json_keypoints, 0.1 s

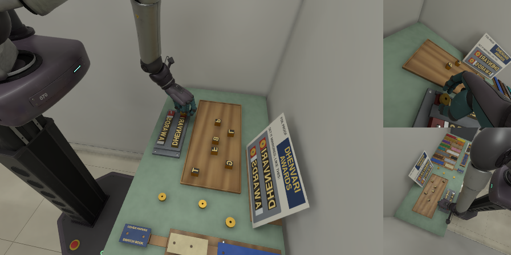R 387 297 52, 0 -1 -100, 99 -12 0, 32, tips 15 24 124, 23 70 126, 7 70 125, -10 41 65, -22 39 59. Base. Camera 546 -294 610, -14 67 -73, 98 22 1
{"arm": {"points": [387.1, 298.3, 171.6, 361.7, 300.4, 51.5, 413.0, 294.4, 51.6], "thumb": [15.2, 23.5, 124.4], "index": [23.5, 70.2, 125.7], "middle": [6.6, 70.2, 125.5], "ring": [-10.0, 40.8, 64.9], "little": [-21.8, 39.5, 58.9]}, "base": [0.0, 0.0, 0.000]}

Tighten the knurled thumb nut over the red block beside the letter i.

{"arm": {"points": [386.5, 297.8, 171.6, 363.4, 285.7, 51.7, 409.6, 308.5, 51.6], "thumb": [15.0, 23.7, 124.4], "index": [23.4, 70.1, 125.8], "middle": [6.6, 70.0, 125.4], "ring": [-10.1, 40.3, 65.3], "little": [-21.5, 39.5, 58.7]}}
